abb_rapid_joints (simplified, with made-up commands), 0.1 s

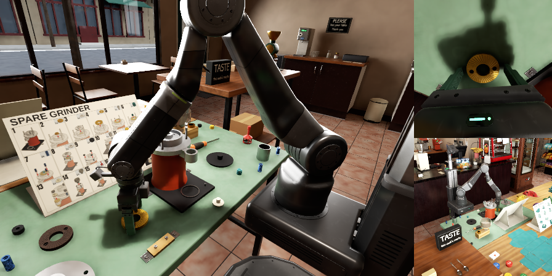R joints -53 51 91 0 38 8, 405 347 17, 0 0 -100, 71 -71 0, 96. Torso joints 407. Base. Camera -53 606 515, 56 -71 -43, -77 -64 5
MoveAbsJ [-52.8,51.2,91.1,0.0,37.9,7.6], v10, fine, tool0;
g_MoveTo 96.2;
Set_torso [407.5];
Set_base [0.0,0.0,0.0];

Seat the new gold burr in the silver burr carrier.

MoveAbsJ [-52.7,51.2,90.9,0.0,38.1,7.6], v10, fine, tool0;
g_MoveTo 56.2;
Set_base [-0.2,-0.1,0.0];
